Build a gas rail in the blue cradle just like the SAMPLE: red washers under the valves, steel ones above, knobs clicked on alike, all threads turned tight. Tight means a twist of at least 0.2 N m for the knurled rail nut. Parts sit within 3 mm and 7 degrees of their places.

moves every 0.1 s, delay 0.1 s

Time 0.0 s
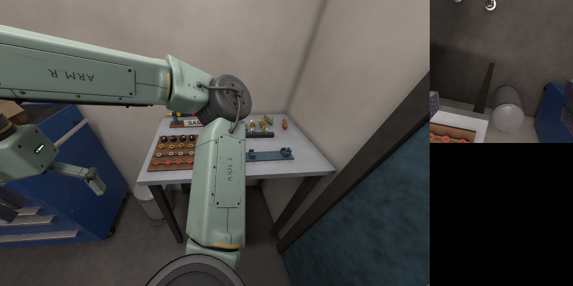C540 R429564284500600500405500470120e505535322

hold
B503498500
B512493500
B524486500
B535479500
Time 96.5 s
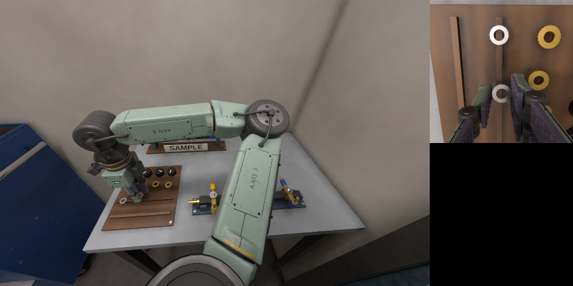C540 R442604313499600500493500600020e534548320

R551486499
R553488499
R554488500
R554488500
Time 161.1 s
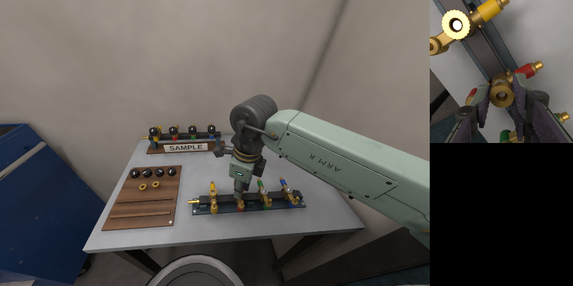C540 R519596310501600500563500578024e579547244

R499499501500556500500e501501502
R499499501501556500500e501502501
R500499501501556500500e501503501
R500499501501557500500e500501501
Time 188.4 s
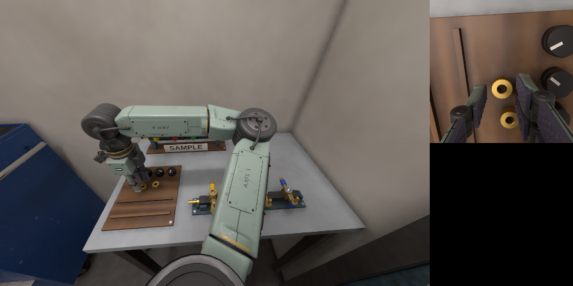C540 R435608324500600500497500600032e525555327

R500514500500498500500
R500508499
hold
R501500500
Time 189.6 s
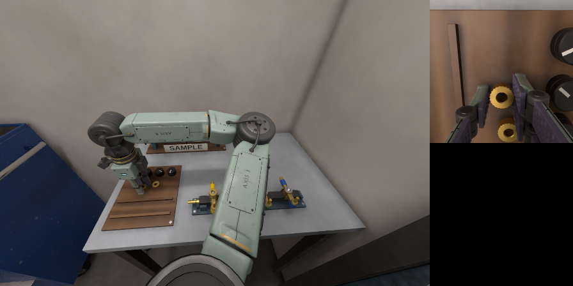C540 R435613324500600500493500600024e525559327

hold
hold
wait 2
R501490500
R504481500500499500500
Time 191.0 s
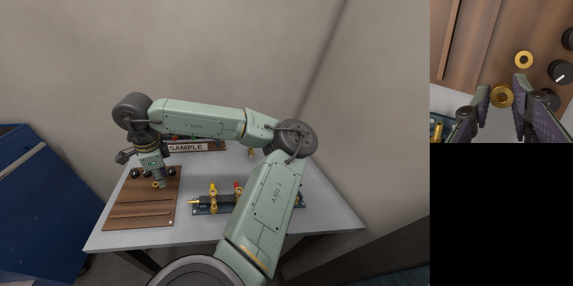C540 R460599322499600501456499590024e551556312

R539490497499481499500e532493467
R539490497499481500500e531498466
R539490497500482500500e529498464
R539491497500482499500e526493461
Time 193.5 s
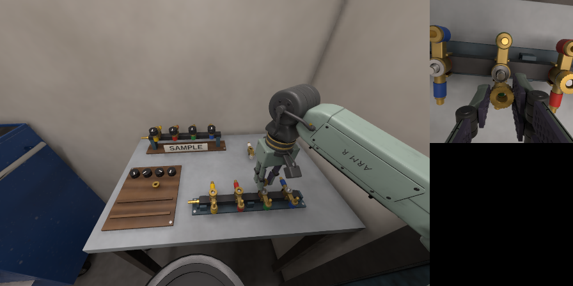C540 R538593315499600500401499484024e582556240

R502502493
R503503491
R502504492
R501505495
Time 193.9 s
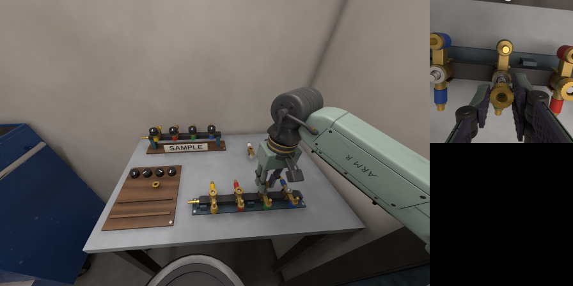C540 R539593313499600500401499484024e582558238

R501507498
R500506500499512500500
R500503500499534499500e497490496
R500502500500551499500e498495497
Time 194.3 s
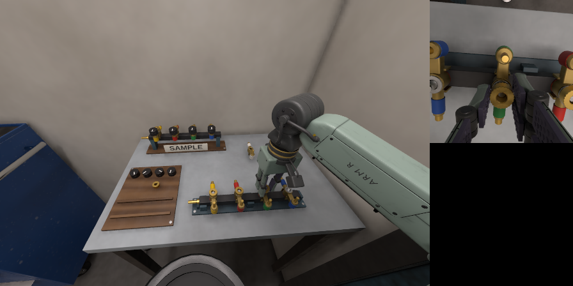C540 R539596312499600499400499496024e582557236

R501502500500557499500e500500499
R501502500499557500500e500500500
R501502500499557500500e500500500
R501502500499557499500e501502500
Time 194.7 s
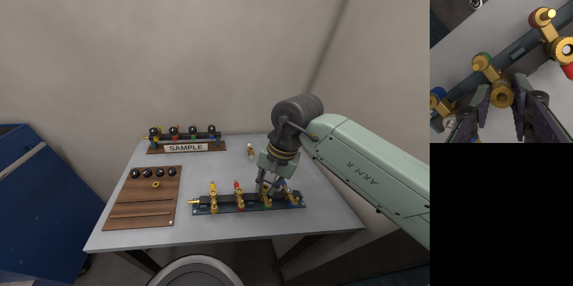C540 R539596312499600499429500571024e582557235

R501502500499557499500e500500500
R501502500499557499500e500500501
R501502500499557499500e501501499
R501502500499557499500e501501499
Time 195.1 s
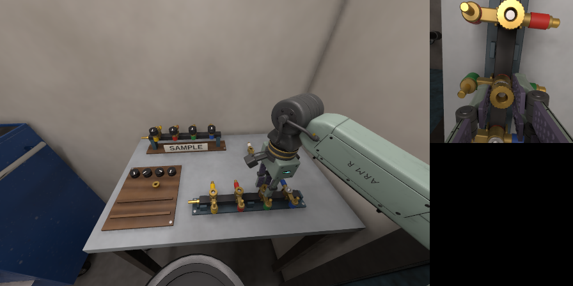C540 R539596312499600500504500600024e582557235

R501502500499557499500e501501499
R502502500499557499500e500500501
R502501500499557500500e500500499
R502501499499557500500e500501499
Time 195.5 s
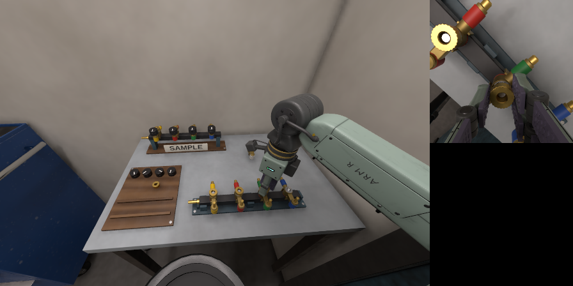C540 R539596312499600500576501565024e582557235

R501501499499558499500e501502500
R501501499499556499500e500500500
R501501500499556500500e500500500
R501501499499545500500e499498500
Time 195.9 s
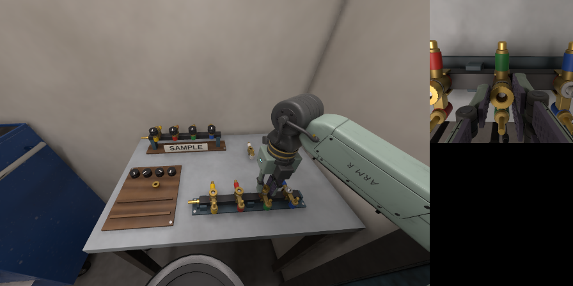C540 R539596312499600500599501486024e582557235

R501501499499523499500
hold
hold
R501501499500477500510e501504501
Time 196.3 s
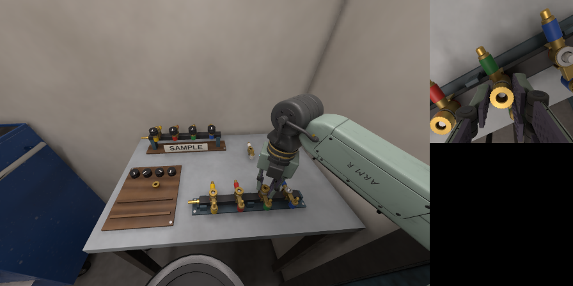C540 R539596312499600500591501457024e582557235

R501501499500454500507e501503501
R501501500500444500500e501503502
R500500500500445500500e500499501
R500500500500444500500e499497500
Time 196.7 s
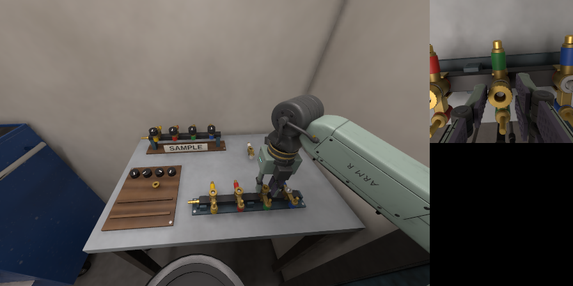C540 R539596312499600500598501520031e582558235

R500500500500444500500e500499500
R500500500501444500500e500501500
R500500500501443500500e499499501
R500500500500443500500e499496499
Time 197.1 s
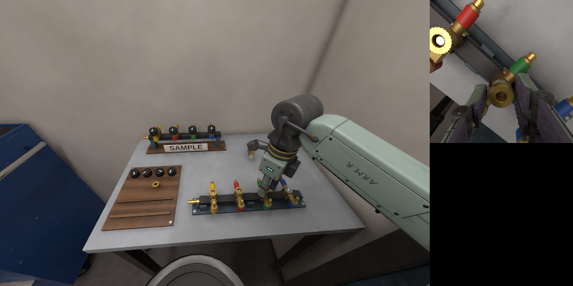C540 R539596312499600500551500586031e582558235

R500500500500444500500e500500501
R500500500500444501500e500501501
R500500500500444501500e500499499
R500500500501444500500e499497499
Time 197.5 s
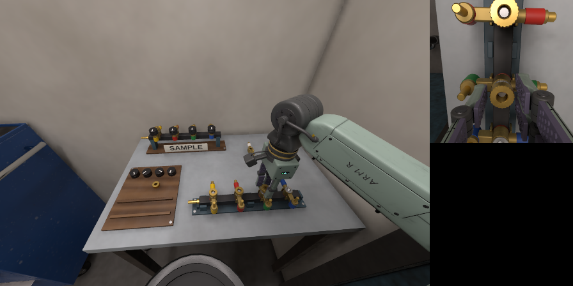C540 R539596312499600499470501596031e582557235

R500500500501444500500e500500500
R500500500500444500500e500500500
R500500500500444500500e500499500
R500500500500444500500e501501500
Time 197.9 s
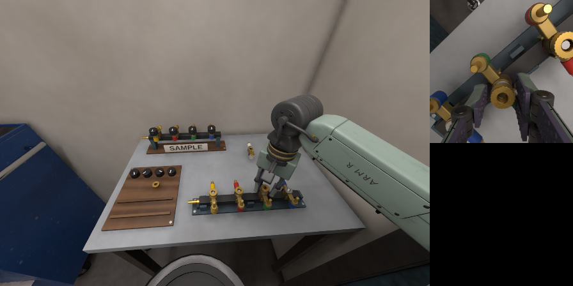C540 R539596312500600499410500543031e582557235

R500500500501451500489e500501500
R500500500500489500500e500501501
R500500500500532500500e499498500
R500500500500552500500e500500499
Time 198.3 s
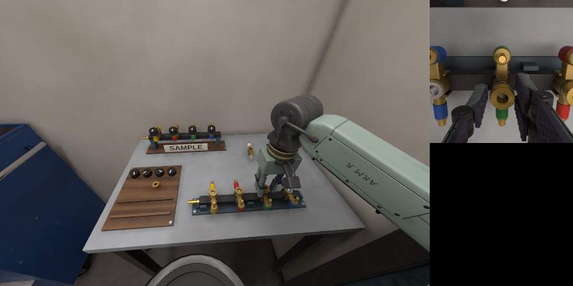C540 R539596312500600499400500506025e582557235

R501500500500557500500e499499500
R501500500499557500500e500500500
R501500500499558500500e500500501
R501500500499556499500e500499500
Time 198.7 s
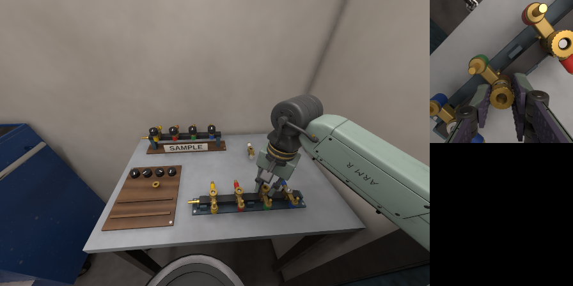C540 R539596312499600499436500577024e582557235

R501500500499558499500e500499500
R501500500500556499500e500501500
R502500500500557499500e501503501
R502500500499557500500e500500500
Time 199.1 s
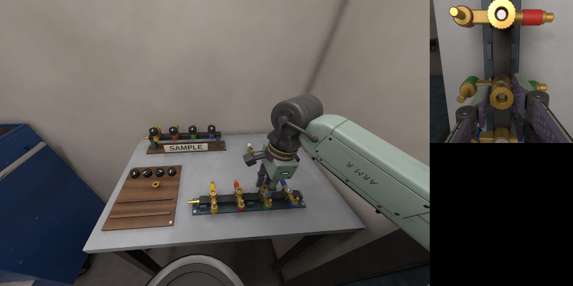C540 R539596312499600500514500599024e582558235

R502500500499557500500e499498499
R502500499499557499500e500501501
R501500499499557499500e500500500
R501500499499558500500e499498500
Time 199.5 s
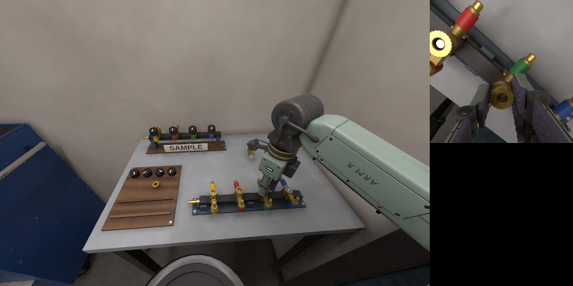C540 R539596312499600500583501556024e582558235

R501500499499557500500e500500500
R501500499499556500500e500500500
R501500499499548500510e499498500
R501499499499510500507e500499500
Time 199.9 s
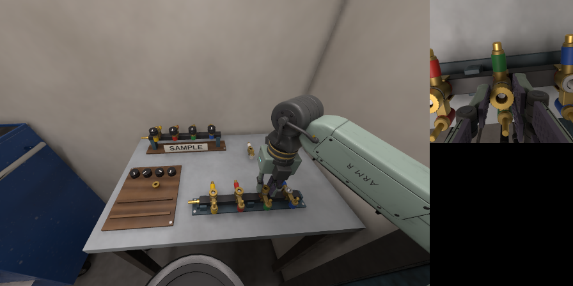C540 R539596312499600500597501477024e582558235

R501499499500469500500e500502503
R500500500500449500500e500500502
R500501500500444500500e499497500
R500500500501444500500e500500500
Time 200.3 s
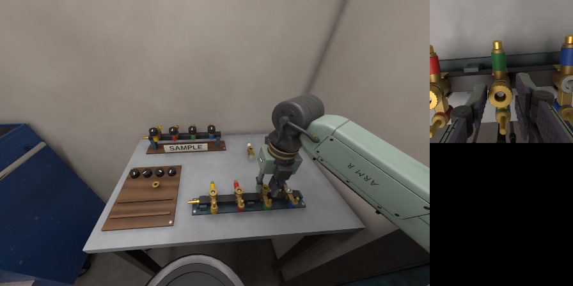C540 R539596312499600500600501510031e582558235

R500500500501443500500e500501500
R500500500500444500500e500499500
R500500500500444500500e499497499
R500500500500443500500e501501500
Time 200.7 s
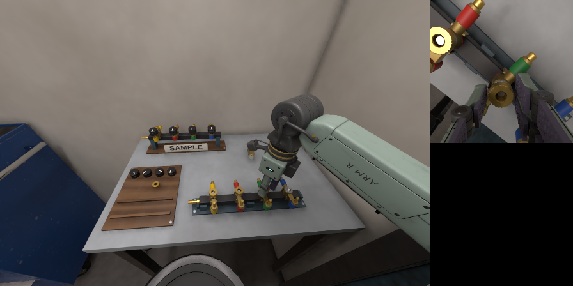C540 R539596312499600499560501580031e582557235

R500500500500445500500e501501501
R500500500500444501500e500499499
R500500500500444501500e499497498
R500500500501444500500e500501500
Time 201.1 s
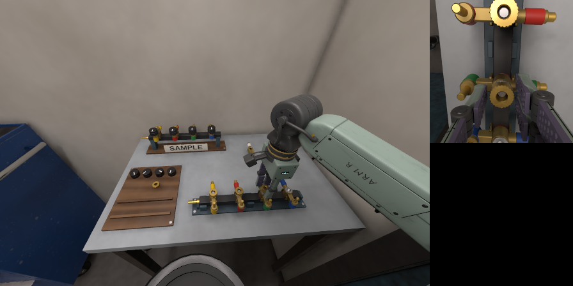C540 R539596312499600499471501596031e582557235

R500500500501444500500e500500500
R500500500500444500500e500499500
R500500500500443500500e500500501
R500500500500444500500e500500500
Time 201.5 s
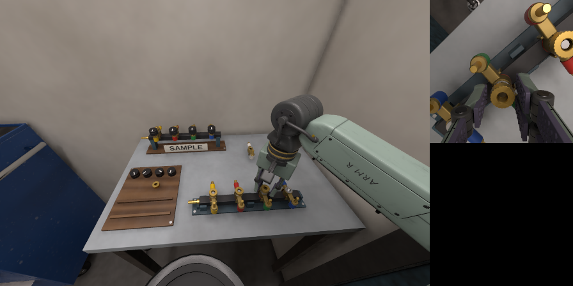C540 R539596312500600499410500543031e582557235

R500500500501451500489e500501500
R500500500500490500500e500499499
R500500500500532500500e499497499
R500500500500552500500e499498499
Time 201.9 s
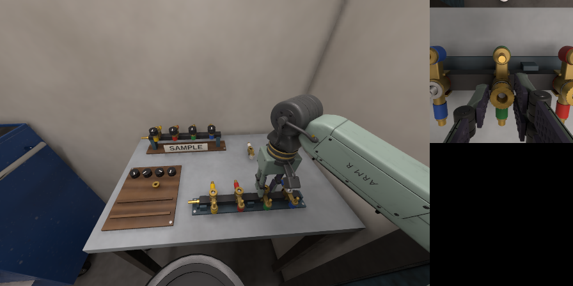C540 R539596312500600499400500506025e582557235

R500500500500556500500e500501501
R501500500499556500500e500500501
R501500500499556500500e500500500
R501500500500557500500e500502500
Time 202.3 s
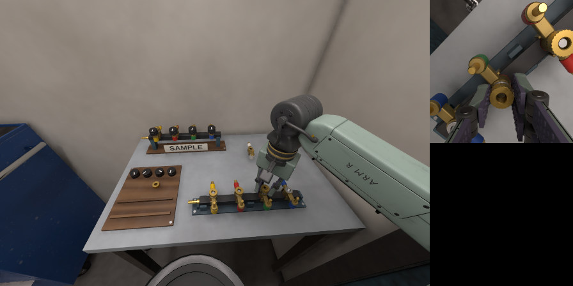C540 R539596312499600499436500577024e582557235

R501500500500558499500e500500500
R501500500499557499500e500499500
R501500500499556500500e500500501
R501500500499557500500e501503502
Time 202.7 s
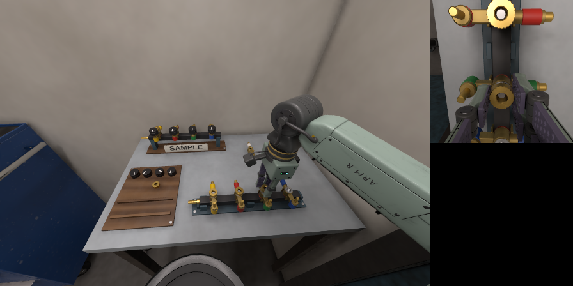C540 R539596312499600500515500599024e582557235

R501500500499557500500e500500500
R501500500499557499500e500499500
R501499500499556499500e501501501
R501499499499555500500e500500500
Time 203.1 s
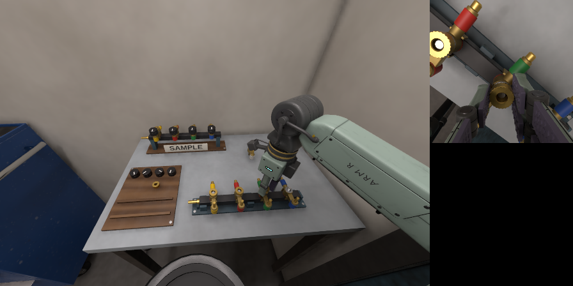C540 R539596312499600500584501554024e582558235

R501499499499555500500e500500499
R501499499499556500500e500501500
R501499499499553500500e499497499
R501499499499533499500
